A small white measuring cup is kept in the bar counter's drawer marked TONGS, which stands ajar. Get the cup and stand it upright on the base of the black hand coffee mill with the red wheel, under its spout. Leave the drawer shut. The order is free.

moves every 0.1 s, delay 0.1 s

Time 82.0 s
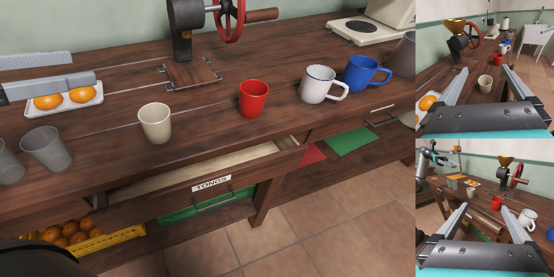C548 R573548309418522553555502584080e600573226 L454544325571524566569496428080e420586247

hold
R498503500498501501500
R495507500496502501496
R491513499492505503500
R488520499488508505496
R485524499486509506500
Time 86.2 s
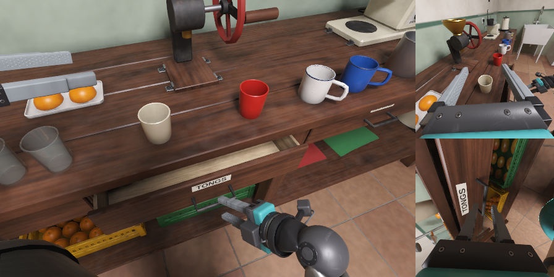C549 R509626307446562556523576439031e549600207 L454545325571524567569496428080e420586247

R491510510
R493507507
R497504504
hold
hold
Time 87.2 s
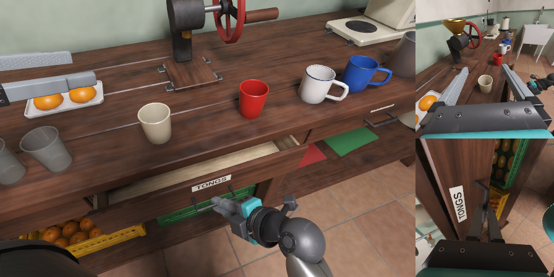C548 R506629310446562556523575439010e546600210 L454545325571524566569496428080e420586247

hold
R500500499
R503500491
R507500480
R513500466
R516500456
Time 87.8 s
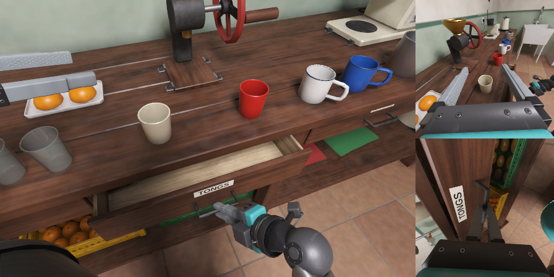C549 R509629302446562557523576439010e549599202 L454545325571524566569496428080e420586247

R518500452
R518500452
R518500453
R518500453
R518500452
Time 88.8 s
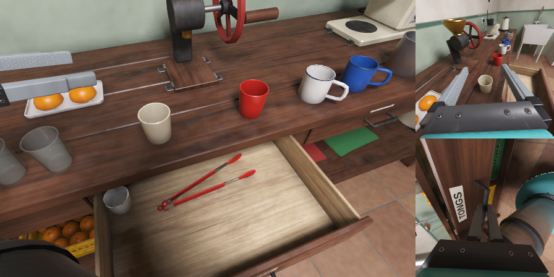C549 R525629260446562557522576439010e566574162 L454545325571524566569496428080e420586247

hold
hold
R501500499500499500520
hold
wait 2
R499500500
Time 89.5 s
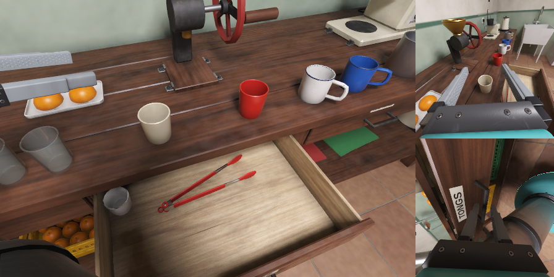C548 R525629260445562556523576439030e567574162 L454545325571524566569496428080e420586247

hold
hold
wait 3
R503497497
R507491492
R512484490502498499500
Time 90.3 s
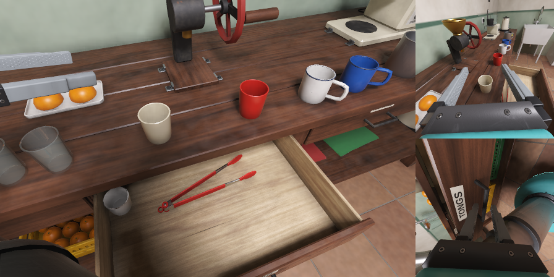C549 R526628259445562556523576439030e568572161 L454545325571524566569496428080e420586247

R516477492504493499500
R515474498506489500500
R511475505508486500500
R508477510510485500500
R507479511510484501500
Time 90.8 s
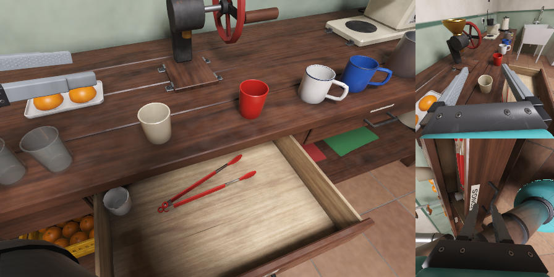C548 R532616258437557552533581452030e583563163 L454545325571524566569496428080e420586247

R506479511510484501500
R505478511511484501500
R503479512511485501500
R501480513512486501500
R496482514513487500504
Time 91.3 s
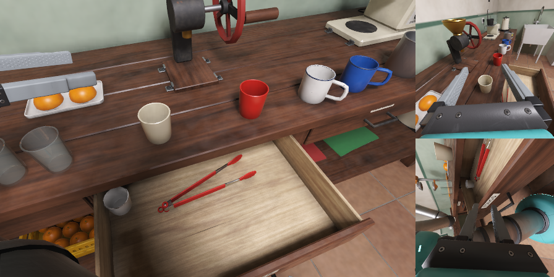C548 R535605264422547542542588480030e594563173 L454545325571524566569496428080e420586247

R491484516514488499500
R484487519515490497507
R478491521516492496500
R471495522516494495504
R467498523516496493500
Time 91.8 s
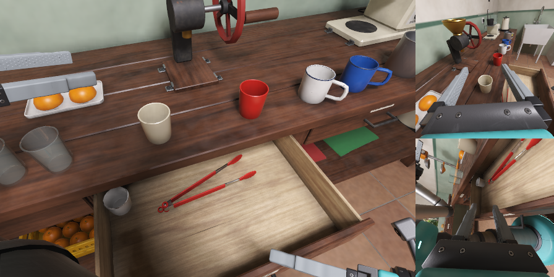C548 R527598274416540538547587514041e593573184 L454545325571524567569496428080e420586247

R465499523517498492504
R465499523517498492500
R465499523516498492504
R465499523516498492500
R465499522516497492504
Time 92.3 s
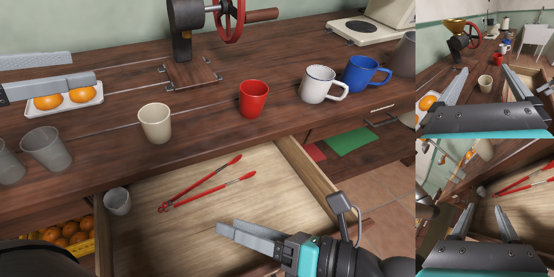C549 R506597287420538547558569543049e580589199 L454545325571524567569496428080e420586247

R465501521516496491500
R467505520515494491503
R468507518514492492500
R470509515513490492503
R471511513513489492500
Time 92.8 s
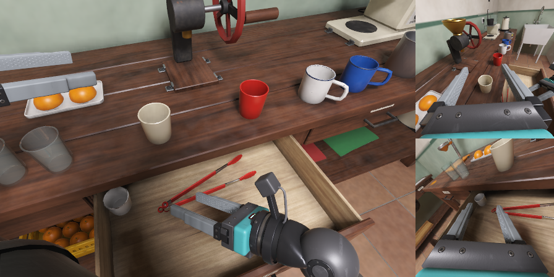C548 R488600297420537547560544567059e568596213 L454545325571524567569496428080e420586247

R473513511512487493503
R475515509511486495500
R477516508510486495500
R479516506509485496500
R481516505509485496503
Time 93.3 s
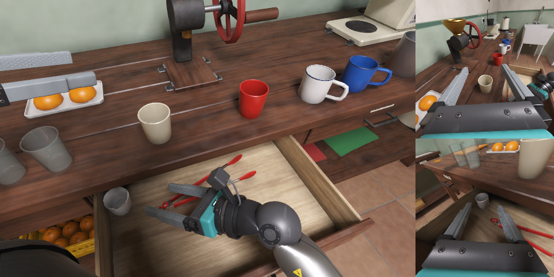C548 R474608302413537533543522587062e565596228 L454545325571524567569496428080e420586247

R483516504509485497500
R484516502508485497500
R485516502507486498500
R486516501506486498500
R487516501506485498500
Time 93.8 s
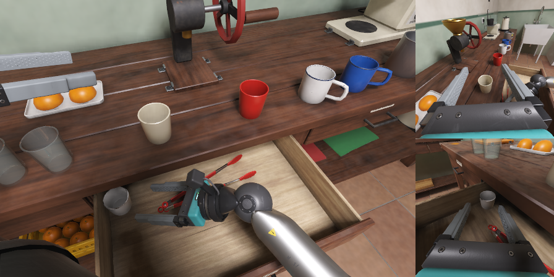C548 R466617303409538514519507598065e561593241 L454545325571524567569496428080e420586247

R489514501506487499503
R492511500505490499500
R495507499503494499500
hold
hold
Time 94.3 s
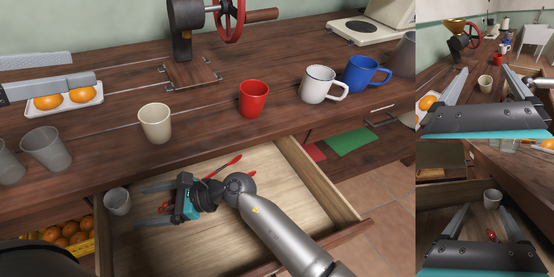C548 R462622303408539503503500600068e556591247 L454545325571524566569496428080e420586247

hold
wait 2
Re503498503
R500500501e511493509
Re516488515
Re517485517
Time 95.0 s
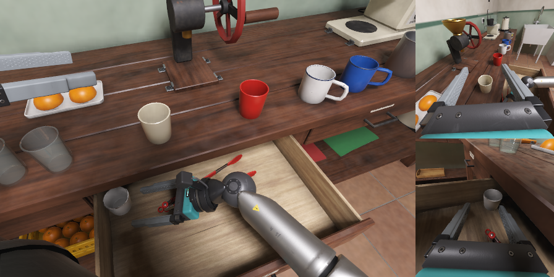C548 R462622304408539503503500600068e558590249 L454544325571524566569496428080e420586247

R500499500e515484517
Re513484517
Re511484517
R500499501500500501500e509484516
R496502503e500490512
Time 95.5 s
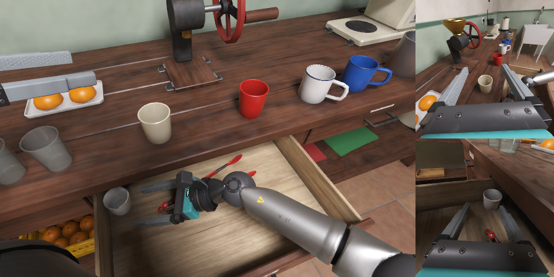C549 R462622304408539503503500600068e566579260 L454544325571524566569496428080e420586247

R490506507500501501500e488500505
R483509511500501502500e476507501
R479511514501502503500e468508500
R479510512501502503500e469506501
R482506507e476503502
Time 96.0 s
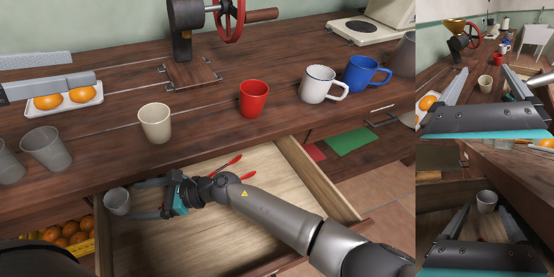C548 R453626309406535505506500600068e554582261 L454545325571524567569496428080e420586247

R484504503
R484503502
R485502501
R487501501
R492501500
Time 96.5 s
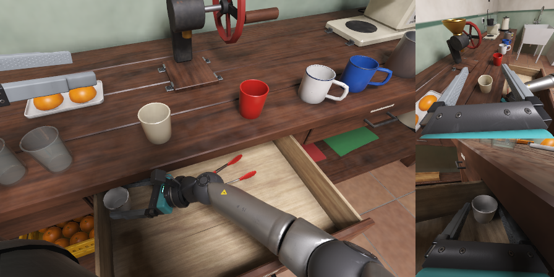C548 R445628310406535506506500600068e545582262 L454545325571524566569496428080e420586247

hold
R499500500
R499500500499500500487
hold
hold
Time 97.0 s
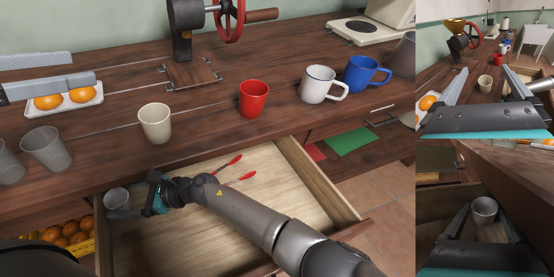C548 R444628310406534506507500600059e544582262 L454545325571524566569496428080e420586247

hold
R501500499
R505498497500500499496
R510496493
R514492490
R516488487
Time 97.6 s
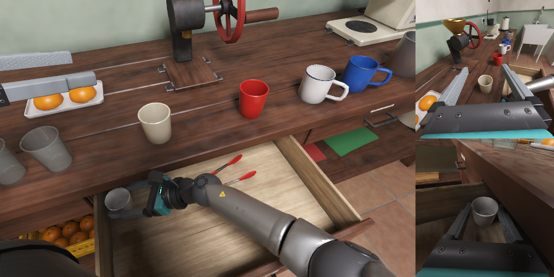C549 R447627308407535506507500600058e551582261 L454545325571524566569496428080e420586247

R519485484
R520484483
R517487486
R511490490
R506495495
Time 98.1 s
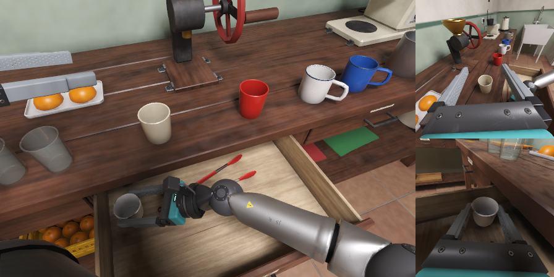C548 R456619301407535506507500600058e566579260 L454544325571524566569496428080e420586247

hold
R500500500
hold
R501499500
R507493500500502500500
R516485500500504501500
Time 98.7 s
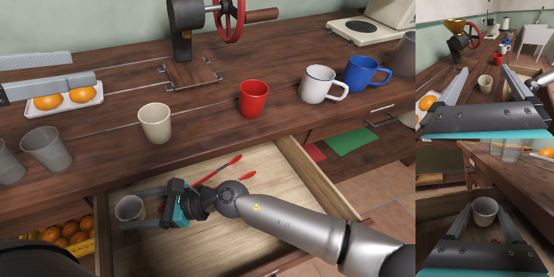C549 R458618300407535506507501600058e569578260 L454545325571524566569496428080e420586247

R526475499499506502500
R534467499498509502500
R538462503498510502500
R538462508498511503500e540459499
R536463517499512502500e532456501
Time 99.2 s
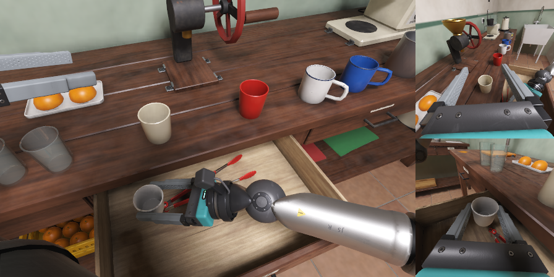C548 R474602301408533520522503598058e590562259 L454544325571524566569496428080e420586247

R533466528500512501500e523456504 L501500502
R528470538501512500500 L505502509499500501500
R524476546502513500500 L510503519498500502500
R521480551502513499500 L516504532497500503500
R518483553502512498500 L521506541497500504500
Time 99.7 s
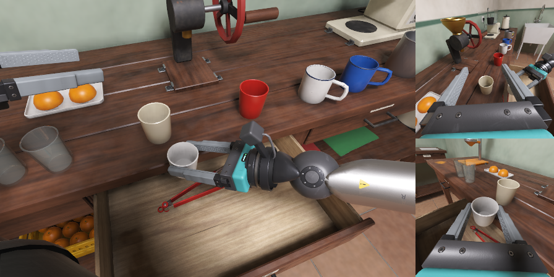C548 R490586319414531541544503590058e596541264 L458545331570527566569496428080e417584253

R515487555501513498500 L523507546496500505500
R513492556500514498500 L524507546496499505500
R511497556500514498500 L524507543496497504500
R508503551499512498500 L523507539497495504500
R505515534499508499500 L521506531497491504500
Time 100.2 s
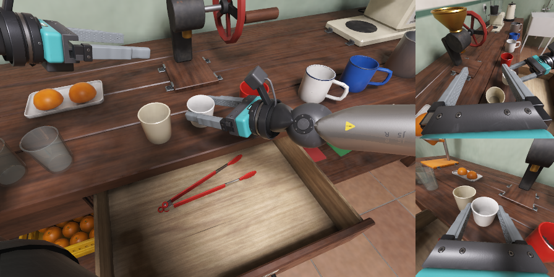C549 R497582349428534560564500577058e585531274 L470549354566538565571496430080e410573273

R503524517500505499500 L519505524497488503500
R502524505 L517504516498487502500
R501518501 L514503512498487502500
R501513500 L512503508498487502500
R501509500500500500520 L511502505498486501500
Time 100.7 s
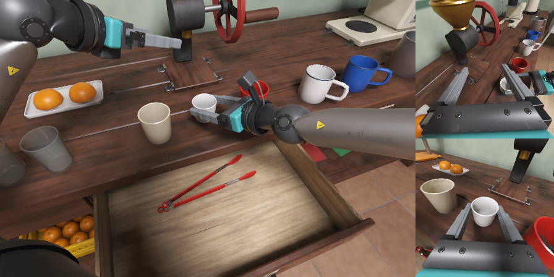C548 R498592356432535564569500573058e582541275 L479552365548545575585498447080e411566285

R500505499 L510503503498484501500
L510503502498483501500
R500500500 L510504500498483501500
L511505498498483501500e529502526
L511507497498485500500e526499523
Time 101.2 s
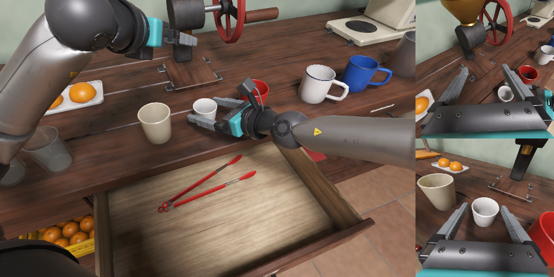C548 R498594356432535564569500573078e582542274 L485554366522549584597499475080e423566298

R501499499 L510508496498487500500e521496519
R505496494e506491498 L508508495498490500500e514493515
R512492488e513484495 L507507494499492501500e508489513
R521489477499499500500e524479487 L507509493499494501500e503485512
R529489468498498499497 L507511493499495500500e501481511
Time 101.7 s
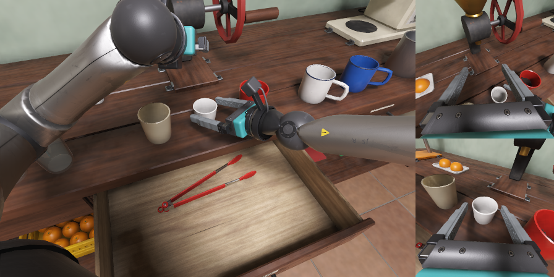C549 R502591352432535564569500573078e588536272 L489558364504551586600499496080e430561306

R531495461497497498500 L508512492499495500500e502480512
R529502457495496497497 L508514490499495500500e504482512
R528509455494495496500 L508516488499496500500e505484510
R527512455493494495497 L508517487499498500500e506486508
R527513455493494495500 L508519486499499500500e505485508
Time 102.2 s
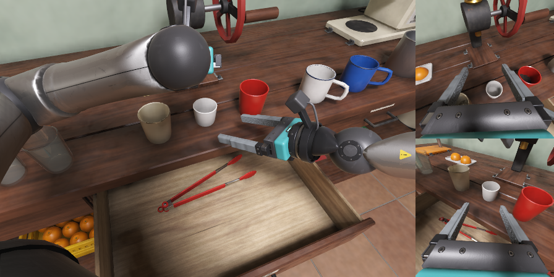C549 R518592330430543557564502577070e605531255 L493565359496551586600499505080e431552312

R527513455494494495497 L508520485e506483509
R527513455494494495500 L508520485e508484509
R527513455494494495497 L508520484e510486509
R527512456494494495500 L508521484499501501500e514487509
R525511459494495495497 L507522484e516488509
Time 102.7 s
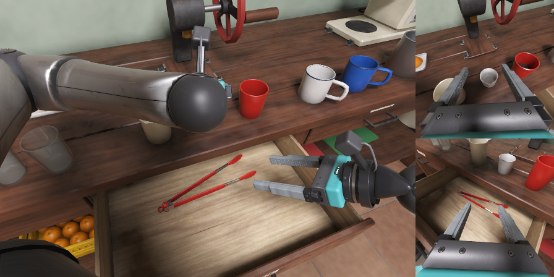C549 R533598306430556544556505583064e615535231 L498575351495551586600499506080e436544317

R518509469496496496500 L506520485e516488509
R512506480497497497497 L505516488e515492507
R505503491 L503508494e509497503
R502501498500500500497 L501503498e503500501
hold
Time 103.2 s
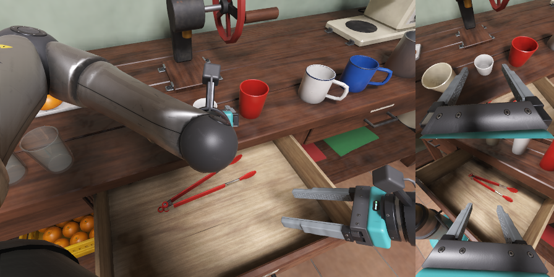C548 R540602294431562537552507585058e617534222 L501583345496551586600500505080e442541319

R500500501500500500497
hold
R500500500500500500497
hold
R500500500500500500497
